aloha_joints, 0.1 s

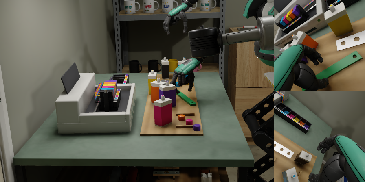R joints 58 110 -40 118 96 -58 17, 430 -432 244, -1 0 -100, 100 0 -1, 63, tips 15 8 124, 23 86 126, 6 86 125, -10 40 66, -22 39 59. L joints 91 0 -100 101 50 -102 122, 405 -106 49, 0 0 -100, -93 -36 0, 41, tips 15 -19 125, 24 -75 126, 6 -75 125, -10 -40 66, -21 -39 59. Torso joints 225. Base. Camera 433 1466 528, 10 -95 -29, -99 -9 -4
[1.586, 0.002, -1.751, 1.759, 0.867, -1.780, 2.131, 0.43, 0.015, -0.019, 0.125, 0.024, -0.075, 0.126, 0.006, -0.075, 0.125, -0.010, -0.040, 0.066, -0.021, -0.039, 0.059, 1.014, 1.921, -0.703, 2.066, 1.684, -1.019, 0.301, 0.66, 0.015, 0.008, 0.124, 0.023, 0.086, 0.126, 0.006, 0.086, 0.125, -0.010, 0.040, 0.066, -0.022, 0.039, 0.059, 0.225, 0.000, 0.000, 0.000]

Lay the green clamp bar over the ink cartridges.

[1.581, 0.003, -1.755, 1.758, 0.861, -1.776, 2.133, 0.42, 0.015, -0.021, 0.125, 0.024, -0.073, 0.126, 0.006, -0.074, 0.125, -0.010, -0.040, 0.066, -0.021, -0.039, 0.059, 1.014, 1.921, -0.704, 2.066, 1.684, -1.018, 0.301, 0.65, 0.015, 0.008, 0.124, 0.024, 0.086, 0.126, 0.006, 0.086, 0.125, -0.010, 0.041, 0.066, -0.021, 0.039, 0.059, 0.225, 0.000, 0.000, 0.000]
